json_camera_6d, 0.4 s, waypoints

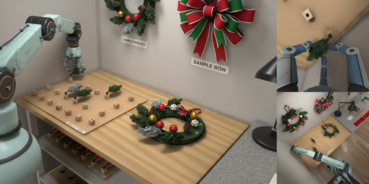R -381 -136 1664, -6 87 49, -85 -30 43, 52, tips 0 -40 146, 23 18 144, -25 19 145. Base. Camera 690, 3 -90 -43
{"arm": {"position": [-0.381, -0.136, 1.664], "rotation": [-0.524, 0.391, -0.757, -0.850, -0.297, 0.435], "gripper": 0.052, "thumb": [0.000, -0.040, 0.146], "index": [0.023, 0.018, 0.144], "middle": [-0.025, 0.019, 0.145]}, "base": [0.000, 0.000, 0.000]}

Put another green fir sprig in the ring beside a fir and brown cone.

{"arm": {"position": [-0.340, -0.172, 1.599], "rotation": [-0.707, 0.309, -0.636, -0.705, -0.377, 0.601], "gripper": 0.036, "thumb": [0.000, -0.018, 0.140], "index": [0.018, 0.001, 0.140], "middle": [-0.018, -0.001, 0.140]}, "base": [0.000, 0.000, 0.000]}
